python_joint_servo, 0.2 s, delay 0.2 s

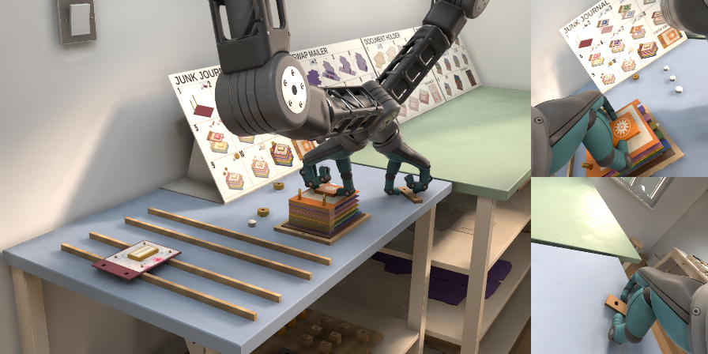R joints 32 49 -108 102 37 -86 -163, 156 -323 -4, 1 0 -100, -43 -90 0, 17, tips 17 25 107, 17 69 108, 7 43 74, -10 40 66. L joints -19 8 -70 95 -52 -79 95, 151 -68 58, 1 -7 -100, -96 -27 1, 25, tips 17 -19 107, 16 -74 107, 6 -45 63, -10 -43 56. Torso joints 648. Base. Camera -704 787 496, 74 -60 -32, -63 -78 0
right.servo_j([0.560, 0.853, -1.877, 1.777, 0.642, -1.493, -2.847])
right.gripper.move(0.017)
right.move_thumb(0.017, 0.025, 0.107)
right.move_index(0.017, 0.069, 0.108)
right.move_middle(0.007, 0.043, 0.074)
right.move_ring(-0.010, 0.040, 0.066)
left.servo_j([-0.328, 0.131, -1.225, 1.666, -0.910, -1.376, 1.656])
left.gripper.move(0.025)
left.move_thumb(0.017, -0.019, 0.107)
left.move_index(0.016, -0.074, 0.107)
left.move_middle(0.006, -0.045, 0.063)
left.move_ring(-0.010, -0.043, 0.056)
torso.move(0.648)
base.move(0.000, 0.000, 0.000)

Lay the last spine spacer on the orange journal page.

right.gripper.move(0.009)
right.move_thumb(0.018, 0.030, 0.107)
right.move_index(0.017, 0.063, 0.108)
right.move_middle(0.007, 0.044, 0.074)
right.move_ring(-0.010, 0.041, 0.065)
left.servo_j([-0.328, 0.132, -1.225, 1.667, -0.909, -1.376, 1.656])
left.gripper.move(0.027)
left.move_thumb(0.016, -0.017, 0.108)
left.move_index(0.016, -0.076, 0.107)
